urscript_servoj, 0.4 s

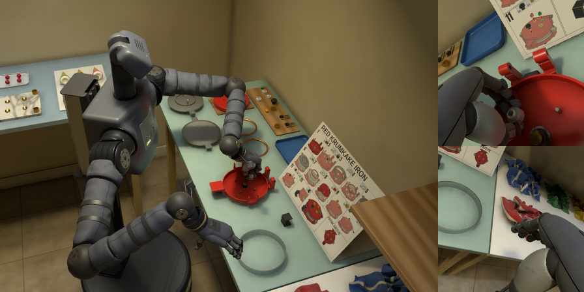R joints 13 73 14 120 77 -87 16, 450 -400 213, 0 0 -100, 99 17 0, 96, tips 15 -12 123, 21 106 124, 4 106 125, -13 107 122, -28 104 102. L joints 80 23 -96 109 50 -108 130, 496 91 40, 0 0 -100, -70 -72 0, 15, tips 15 -32 124, 24 -62 125, 5 -63 125, -10 -42 56, -22 -41 51. Torso joints 688. Base. Camera 559 -1181 1295, -11 74 -66, 98 18 4
servoj([0.2351, 1.2734, 0.2454, 2.0870, 1.3404, -1.5160, 0.2821]) # right
rq_move(0) # right
set_thumb([0.015, -0.012, 0.123]) # right
set_index([0.021, 0.106, 0.124]) # right
set_middle([0.004, 0.106, 0.125]) # right
set_ring([-0.013, 0.107, 0.122]) # right
set_little([-0.028, 0.104, 0.102]) # right
servoj([1.4021, 0.3954, -1.6792, 1.8983, 0.8802, -1.8934, 2.2684]) # left
rq_move(215) # left
set_thumb([0.015, -0.032, 0.124]) # left
set_index([0.024, -0.062, 0.125]) # left
set_middle([0.005, -0.063, 0.125]) # left
set_ring([-0.010, -0.042, 0.056]) # left
set_little([-0.022, -0.041, 0.051]) # left
set_torso([0.688])
set_base([0.000, 0.000, 0.0000])

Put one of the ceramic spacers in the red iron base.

servoj([0.2305, 1.2707, 0.2485, 2.0875, 1.3380, -1.5157, 0.2808]) # right
servoj([1.4366, 0.3843, -1.7519, 1.8861, 0.9052, -1.8375, 2.3070]) # left
rq_move(255) # left
set_thumb([0.016, -0.052, 0.117]) # left
set_index([0.022, -0.050, 0.121]) # left
set_middle([0.005, -0.053, 0.121]) # left
set_ring([-0.011, -0.043, 0.055]) # left
set_little([-0.022, -0.042, 0.050]) # left
set_torso([0.689])
set_base([0.000, 0.000, -0.0002])
